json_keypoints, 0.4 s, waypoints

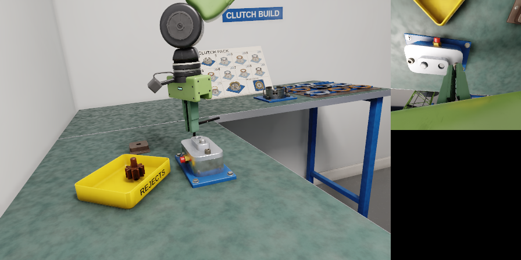R 961 -27 71, 0 -2 -100, 69 -73 1, 5. Base. Camera 886 571 260, 11 -95 -29, -99 -9 -8
{"arm": {"points": [960.9, -24.2, 191.4, 952.2, -17.5, 71.2, 969.5, -35.8, 71.6]}, "base": [0.0, 0.0, 0.000]}

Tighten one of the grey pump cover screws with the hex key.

{"arm": {"points": [960.1, -25.1, 189.4, 954.0, -19.8, 69.3, 968.8, -33.1, 69.6]}, "base": [-0.1, 0.2, 0.001]}
